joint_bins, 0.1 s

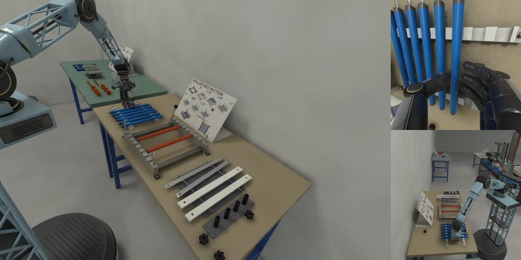R joints -17 63 3 78 -22 55 -35, 775 157 895, -13 -32 -94, 34 87 -35, 26, tips 0 -26 176, 30 24 178, 0 24 178, -30 24 178. Torso joints 650. Base. Camera -107 -816 1519, 76 37 -53, 49 -87 10

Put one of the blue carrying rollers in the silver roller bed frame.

128 129 128 128 128 127 128 41 128 130 128 128 127 128 128 128 128 128 128 128 128 128 128 128
